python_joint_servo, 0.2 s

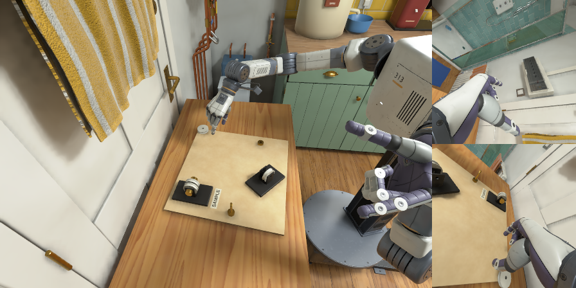R joints 57 46 -47 89 70 -63 -17, 652 -232 107, 16 -4 -99, 69 72 9, 41, tips 15 8 124, 15 85 126, 6 44 74, -10 41 65, -22 40 59. L joints 52 22 -4 131 -2 -99 128, 564 311 481, 95 -26 17, -31 -90 32, 72, tips 15 12 123, 15 -105 124, 6 -43 74, -10 -40 66, -21 -39 59. Torso joints 657. Camera 779 467 730, -11 -69 -71, -98 20 -4
right.servo_j([0.992, 0.796, -0.828, 1.558, 1.220, -1.105, -0.300])
right.gripper.move(0.041)
right.move_thumb(0.015, 0.008, 0.124)
right.move_index(0.015, 0.085, 0.126)
right.move_middle(0.006, 0.044, 0.074)
right.move_ring(-0.010, 0.041, 0.065)
right.move_little(-0.022, 0.040, 0.059)
left.servo_j([0.910, 0.393, -0.068, 2.291, -0.043, -1.727, 2.229])
left.gripper.move(0.072)
left.move_thumb(0.015, 0.012, 0.123)
left.move_index(0.015, -0.105, 0.124)
left.move_middle(0.006, -0.043, 0.074)
left.move_ring(-0.010, -0.040, 0.066)
left.move_little(-0.021, -0.039, 0.059)
torso.move(0.657)

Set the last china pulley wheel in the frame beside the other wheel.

right.servo_j([0.980, 0.845, -0.874, 1.533, 1.105, -0.976, -0.484])
right.move_thumb(0.014, 0.009, 0.124)
right.move_little(-0.021, 0.040, 0.059)
left.servo_j([0.909, 0.392, -0.068, 2.291, -0.044, -1.726, 2.229])
left.move_index(0.015, -0.106, 0.124)
left.move_middle(0.006, -0.044, 0.075)
left.move_little(-0.021, -0.039, 0.060)
